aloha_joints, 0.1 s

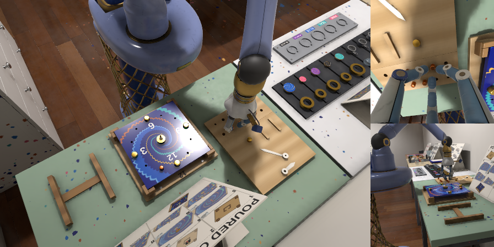R joints -46 53 -50 112 59 46 94, 487 58 50, 0 1 -100, -68 -74 -1, 19, tips 0 -18 147, 15 9 147, -15 9 146. Torso joints 586. Base. Camera 721 -294 715, -41 29 -86, 55 83 1
[-0.810, 0.918, -0.880, 1.948, 1.025, 0.806, 1.641, 0.14, 0.000, -0.018, 0.147, 0.015, 0.009, 0.147, -0.015, 0.009, 0.146, 0.586, 0.000, 0.000, 0.000]

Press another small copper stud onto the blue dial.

[-0.807, 0.917, -0.878, 1.949, 1.027, 0.804, 1.636, 0.14, 0.000, -0.017, 0.147, 0.015, 0.009, 0.147, -0.016, 0.009, 0.146, 0.586, 0.000, 0.000, 0.000]
